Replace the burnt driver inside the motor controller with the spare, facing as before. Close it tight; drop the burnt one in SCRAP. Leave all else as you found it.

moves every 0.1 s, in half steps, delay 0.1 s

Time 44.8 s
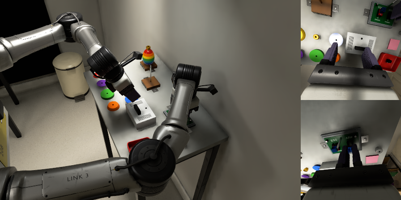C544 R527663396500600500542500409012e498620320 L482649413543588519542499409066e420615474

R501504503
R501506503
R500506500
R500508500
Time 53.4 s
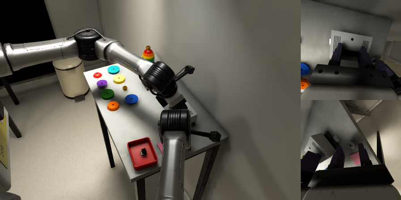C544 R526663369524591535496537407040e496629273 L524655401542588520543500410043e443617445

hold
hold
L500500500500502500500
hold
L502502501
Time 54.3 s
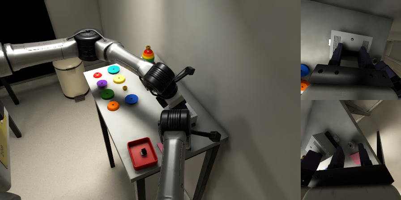C544 R526663369524591535496537407040e496629273 L525657401542588520542500409043e443618445

L500516500
L498512499
L500506500
hold
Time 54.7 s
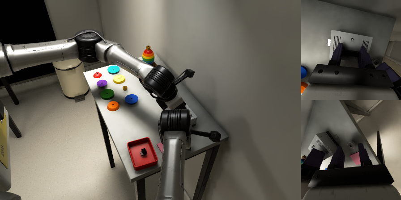C544 R526663369524591535496537407040e496629273 L525659401542588520542500409043e443619445

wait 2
L498504499
L498500499
L498498499
L500496500
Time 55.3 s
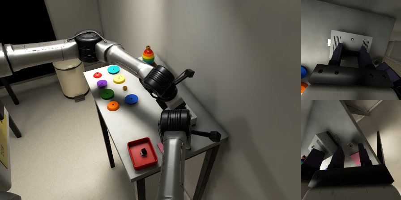C544 R526663369524591535496537407040e496629273 L524659401542588520542500409043e443619445

L500494500
hold
hold
hold
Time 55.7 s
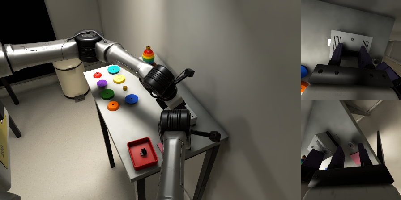C544 R526663369524591535496537407040e496629273 L524658401542588520542500409043e443619445

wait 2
L502500501
hold
L500502500
hold
L500504500
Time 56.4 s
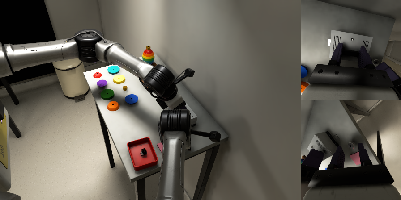C544 R526663369524591535496537407040e496629273 L524658401542588520542500409043e443619445

L500504500
L500506500
L500506500
hold
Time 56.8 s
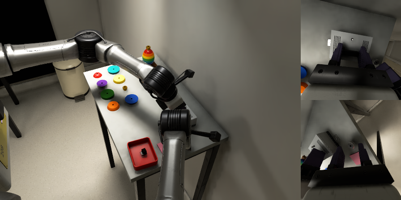C544 R526663369524591535496537407040e496629273 L524660401542588520542500409043e442619445

hold
L500500500501500503517
hold
L500502500500500500500
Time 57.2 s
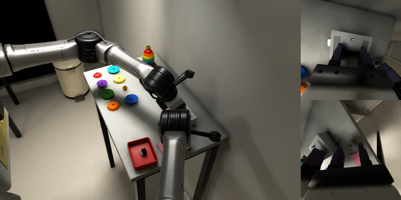C544 R526663369524591535496537407040e496629273 L525659401542589520542501409043e443619444

hold
hold
hold
hold
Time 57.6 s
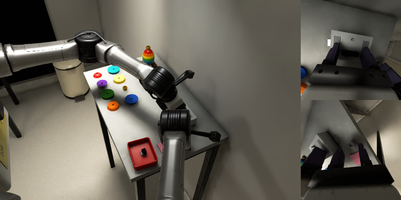C544 R526663369524591535496537407040e496629273 L525660401542589520542501409060e443619445

hold
R499500502499502502492 L500494500
R501502503497504505500 L500486500
R501504503492510509500 L496474502
R501506503486516512500 L490460505500502500500
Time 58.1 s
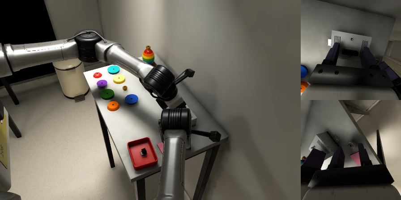C544 R526664369522593531491534406034e497629276 L524657401542589520542501409060e443618445

R501508505483518516500 L472454511499506502500
R502508508481520519500 L449454518500510504500e476470547
R500508507480522521500 L429460525500514504500
R499508506479522520500 L415464528500516504500
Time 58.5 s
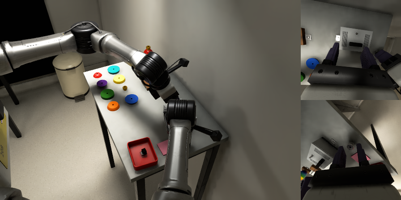C544 R526665370512598515473518405032e499627285 L514647405542589517535501406060e437612455

R499510506480520518500 L410468529499516506500
R500512504483520516500 L409466531499518506500
R501516503488516512500 L409466531500518507500
R501522503493508508500 L409466531500518507500
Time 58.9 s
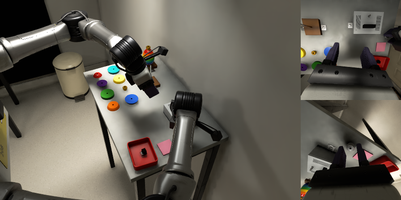C544 R526668371502600502459502409032e499627293 L494639411540591511523502403060e425609469

R500522500 L412468529499518506500
R500516500499500502500 L415470528499516506500
R500510500 L430476523499512506500
L453482516500510504500
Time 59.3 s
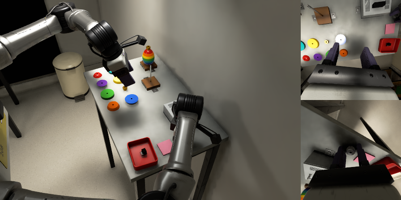C544 R526672372500600500458500409032e499629294 L476633417538592506511502401060e413606480

L474490508
hold
hold
R500498500500500500468
hold
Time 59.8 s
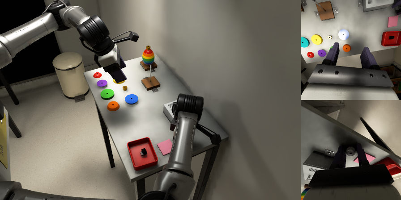C544 R526672371500600500458500409032e499629294 L473631418537593505509502400060e411606481

R500500500
hold
hold
hold
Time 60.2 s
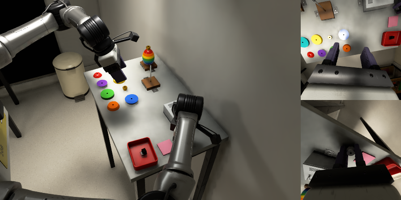C544 R526672371500600500458500409021e499629294 L473631418537593505509502400060e411606481

hold
hold
R500486500
R500470500
R502444501
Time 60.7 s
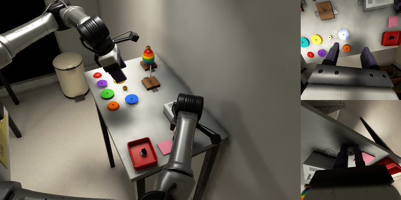C544 R526669371500600500458500409020e499627294 L473631418537593505509502400060e411606481

R501426503500502500500
R502428513500510500500
R504446528500518500500
R505472545500526500500
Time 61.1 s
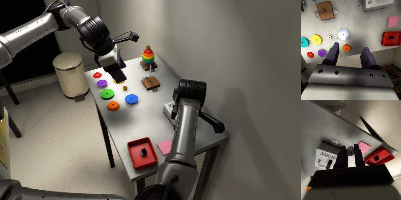C544 R527656373500600500453500412020e500620298 L473631418537593505509502400060e411606481

R508490556498532499500
R508498561498536499500
R509500562500538500500
R509500562500538500500
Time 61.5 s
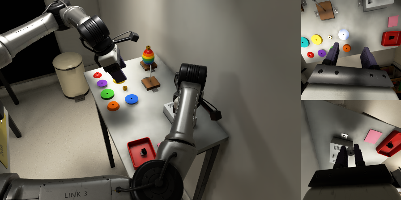C544 R528653387500600499430499429020e499618312 L473631418537593505509502400060e411606481

R509500562501538498500
R508500561501536498500
R508504556500534500500
R506510544500526500500
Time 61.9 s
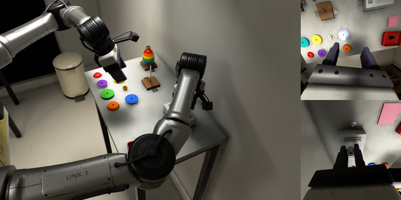C544 R530653399500600500415499448020e496617327 L473631418537593505509502400060e411606481

R504514528501516498500
R502514513501508498500
R501512503
R500508500
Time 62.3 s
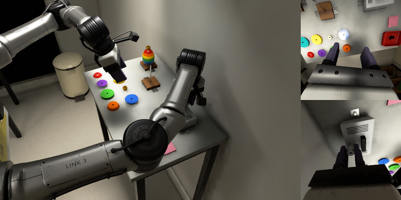C544 R531656404500600500409500458020e494618332 L473631418537593505509502400060e411606481

hold
hold
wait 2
R500502500
R500504500
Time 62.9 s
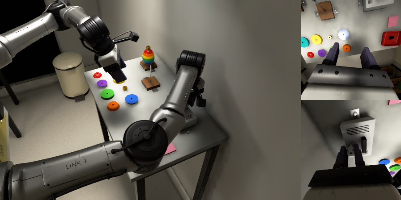C544 R531657404500600500409500458020e494618332 L473631418537593505509502400060e411606481

R500510500
R500512500
R499512502
R499510502
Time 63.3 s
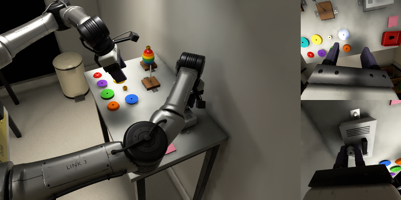C544 R531659404500600500409500458020e494619332 L473631418537593505509502400060e411606481

hold
hold
R500500500500500500510
R500500500500500500504
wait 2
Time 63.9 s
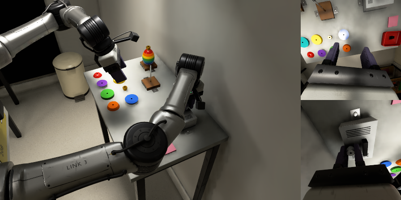C544 R531660404500600500409500458021e494619332 L473631418537593505509502400060e411606481

R502500501
R506500501
R507500504
R499500518
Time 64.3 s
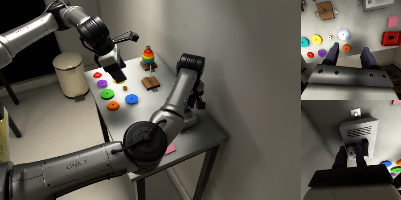C544 R531660405500600500409500458025e493619333 L473632418537593505509502400060e411606481

R491500530
R486500527
R487498506
R508500460
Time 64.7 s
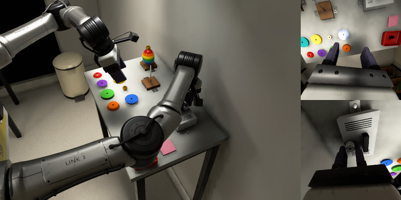C544 R528660409500600500409500458024e492619335 L473631418537593505509502400060e411606481

R530502427
R533502443
R518500490
R489500549
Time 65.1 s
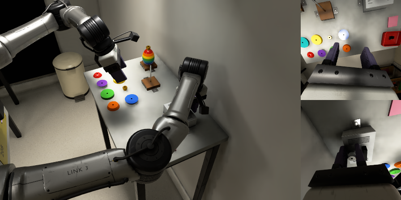C544 R534660399500600500409500458024e495619328 L473632418537593505509502400060e411606481

R467500581
R470498561
R484498514
R512500453
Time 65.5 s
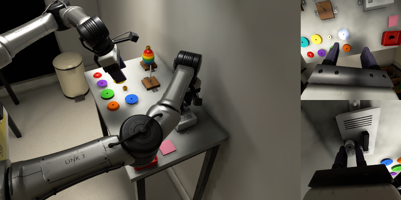C544 R528660410500600500409500458024e492619336 L473631419537593505509502400060e411606481

R533502419
R534500441
R518500490
R489500549
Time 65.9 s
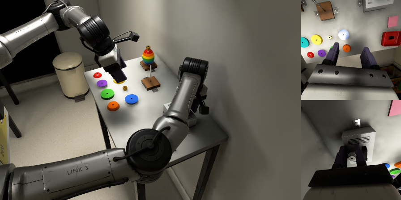C544 R534660399500600500409500458025e495619328 L473632418537593505509502400060e411606481

R467500581
R470498561
R485498514
R512500453
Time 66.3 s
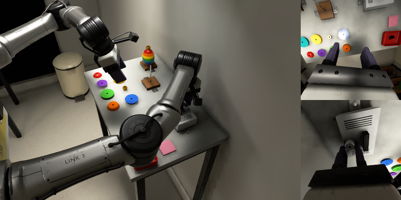C544 R528660410500600500409500458024e492619336 L473631419537593505509502400060e411606481

R533502419
R534500441
R518500490
R488500551
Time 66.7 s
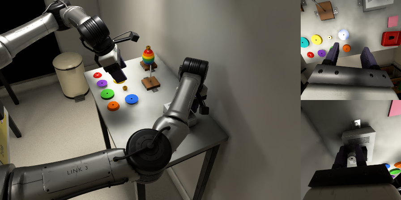C544 R534660398500600500409500458024e495619327 L473632417537593505509502400060e411606481

R466500580
R469498563
R485496514
R512498453e521510454
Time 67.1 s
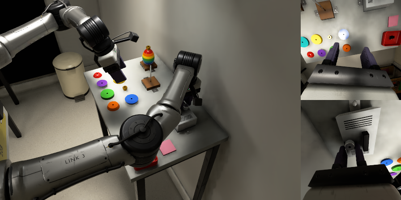C544 R528660410500600500409500458024e492618336 L473631419537593505509502400060e411606481

R533502419e527514428
R534502441
R519502488
R489500549
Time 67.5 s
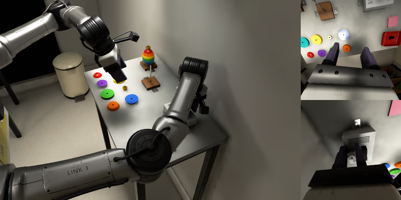C544 R534660398500600500409500458024e495620328 L473631418537593505509502400060e411606481

R466500580
R468500565
R483498516
R512500453
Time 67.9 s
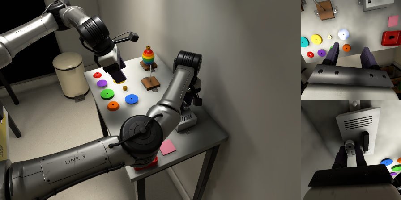C544 R528660410500600500409500458024e492619336 L473631419537593505509502400060e411606481

R533500419
R533500443
R519502488
R490500548
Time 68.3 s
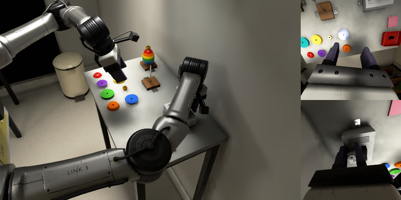C544 R534660398500600500409500458024e495619328 L473631418537593505509502400060e411606481

R466500580
R469498563
R483498516
R512500453
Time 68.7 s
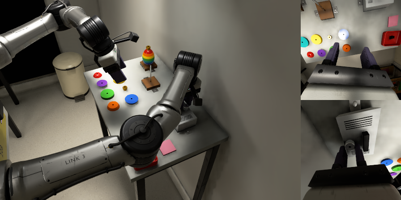C544 R528660410500600500409500457024e492619336 L473631419537593505509502400060e411606481

R533502419
R536502433
R519500484
R489500552
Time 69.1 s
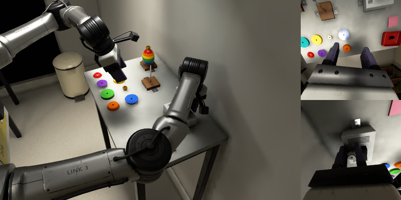C544 R534660398500600500409500458024e495619327 L473632417537593505509502400060e411606481

R465500584
R462498575
R480498521
R512500453
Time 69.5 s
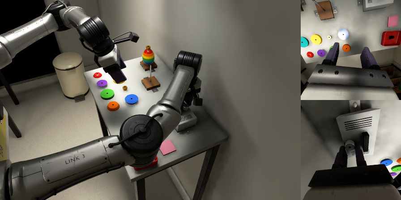C544 R528660411500600499410500457024e492619336 L473631419537593506509502400060e411606481

R535500416
R537502431
R521502480
R500500528
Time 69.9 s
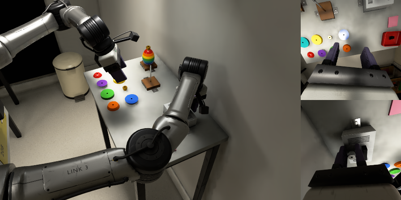C544 R534660398500600500409500458024e496619327 L473632417537593505509502400060e411606481

R485498545
R482498541
R490498524501496498500
R496498507503462499500
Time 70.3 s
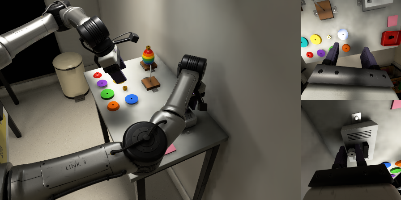C544 R531660404500600499410499457025e494619332 L473631418537593505509502400060e411606481

R500498500500434500500
R501498498500452500500
R503500499500482500500
hold
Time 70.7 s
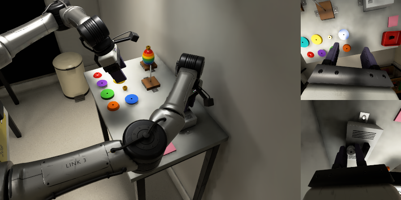C544 R531660405500600500429500430025e494618332 L473631418537593505509502400060e411606481

R503500499500500500476
hold
hold
hold
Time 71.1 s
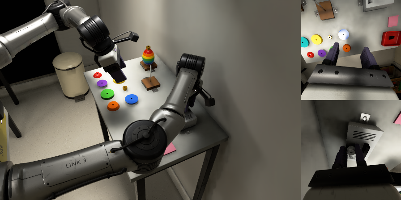C544 R531660404500600499429499429022e494618332 L473632418537593505509502400060e411606481

hold
R502500501501500498500
hold
hold
